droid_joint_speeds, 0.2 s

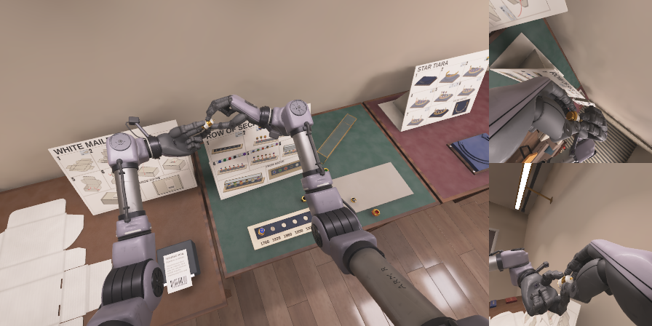R joints 38 6 71 95 -67 -39, 657 -57 377, 4 92 -39, 60 29 74, 11, tips 15 34 124, 22 60 125, 5 60 125, -12 43 56, -28 40 51. L joints 42 -6 65 69 -81 92, 659 -30 366, -2 -92 38, -33 37 87, 16, tips 16 -31 124, 22 -62 125, 5 -62 125, -12 -41 57, -27 -39 53. Torso joints 581. Base. Head -17 60. Camera 223 -20 877, 47 -15 -87, -30 -96 0

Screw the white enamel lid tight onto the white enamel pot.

[-0.34, -0.18, 0.79, -1.12, 0.36, 1.71, 1.00, 0.000, 0.000, 0.000, 0.000, 0.000, 0.000, 0.000, 0.000, 0.000, 0.000, 0.000, 0.000, 0.000, 0.000, 0.000, -0.31, -0.07, 0.38, -0.05, 0.51, -0.60, 0.99, -0.005, 0.018, 0.008, 0.003, -0.006, 0.001, 0.000, -0.006, 0.003, 0.000, -0.005, -0.005, -0.001, -0.003, -0.005, 0.000, 0.000, 0.000, 0.00, 0.00, 0.00]
